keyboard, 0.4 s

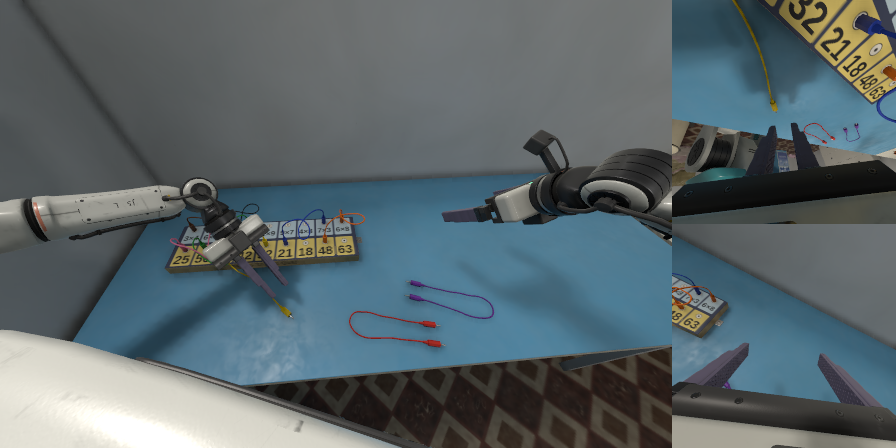R 323 360 381, -8 76 65, 93 -18 32, 128. L -141 493 244, 52 76 -38, 66 -8 75, 27. Base. Head 14 48. Camera 589, 0 74 67, 100 0 0

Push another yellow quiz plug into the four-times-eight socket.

L> d6 f42 s18 k11 l8
